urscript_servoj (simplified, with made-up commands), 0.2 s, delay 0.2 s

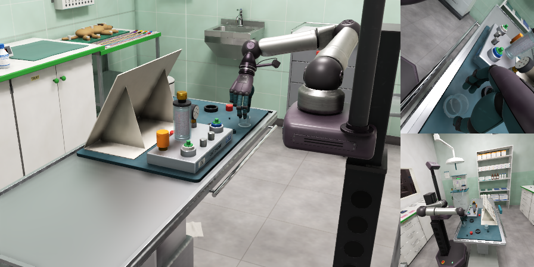R joints 97 78 83 113 -44 73 -84, 339 -141 63, 0 0 -100, 1 100 0, 51, tips 15 13 124, 24 80 126, 7 80 125, -10 40 66, -21 39 60. Torso joints 742. Base. Camera -77 1448 635, 32 -87 -37, -94 -35 0
servoj([1.6870, 1.3569, 1.4541, 1.9678, -0.7603, 1.2674, -1.4733])
rq_move(119)
set_thumb([0.015, 0.013, 0.124])
set_index([0.024, 0.080, 0.126])
set_middle([0.007, 0.080, 0.125])
set_ring([-0.010, 0.040, 0.066])
set_little([-0.021, 0.039, 0.060])
set_torso([0.742])
set_base([0.000, 0.000, 0.0000])

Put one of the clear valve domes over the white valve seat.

servoj([1.6775, 1.3813, 1.4069, 1.9694, -0.7959, 1.2340, -1.4883])
rq_move(120)
set_thumb([0.015, 0.014, 0.124])
set_base([0.000, 0.000, 0.0001])
